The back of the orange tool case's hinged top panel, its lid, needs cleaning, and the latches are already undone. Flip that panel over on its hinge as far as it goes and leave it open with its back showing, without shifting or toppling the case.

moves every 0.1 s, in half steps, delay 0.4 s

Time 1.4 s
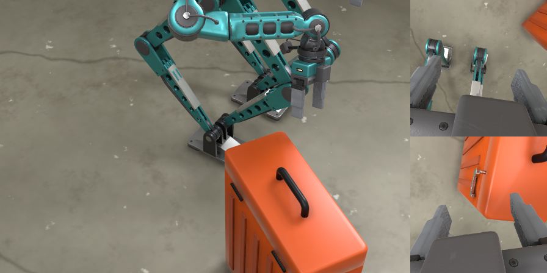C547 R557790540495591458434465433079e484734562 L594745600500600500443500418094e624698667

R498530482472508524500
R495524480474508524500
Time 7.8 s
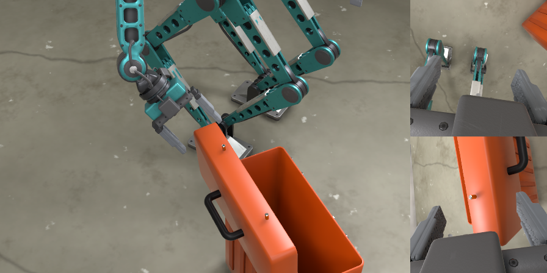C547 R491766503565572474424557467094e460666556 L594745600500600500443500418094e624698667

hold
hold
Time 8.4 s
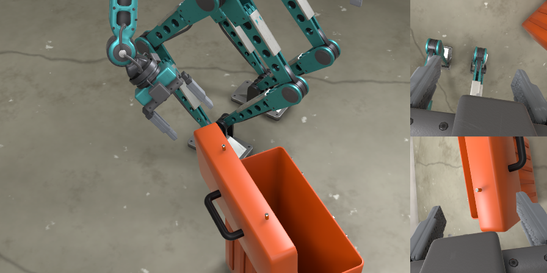C547 R488758504565572475425557467094e462658558 L594745600500600500443500418094e624698667

hold
hold
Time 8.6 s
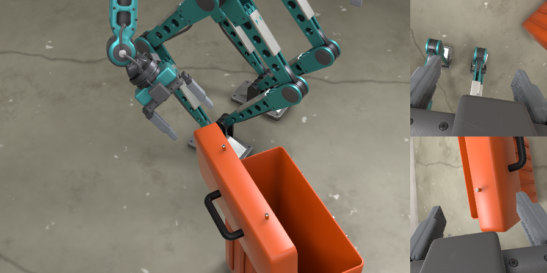C547 R488759504565572475425557467094e462658558 L594745600500600500443500418094e624698667

hold
hold
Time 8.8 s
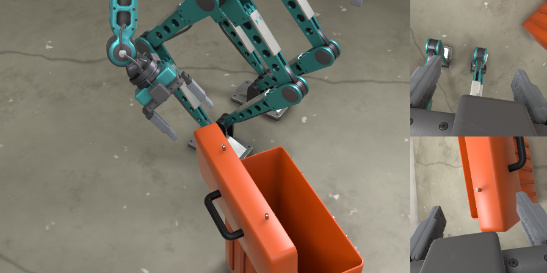C547 R488759504565572475425557467094e462658558 L594745600500600500443500418094e624698667

done
